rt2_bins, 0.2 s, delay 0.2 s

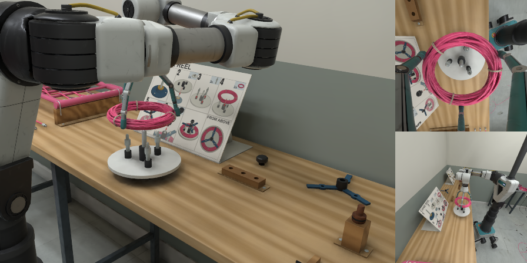R 456 -28 175, 1 1 -100, -62 79 0, 175, tips 0 -101 196, 89 52 196, -87 51 196. Camera -395 -665 522, 83 44 -35, 48 -88 2

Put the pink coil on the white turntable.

0 128 128 128 129 129 127 0 128 128 128 128 128 128 128 128 128
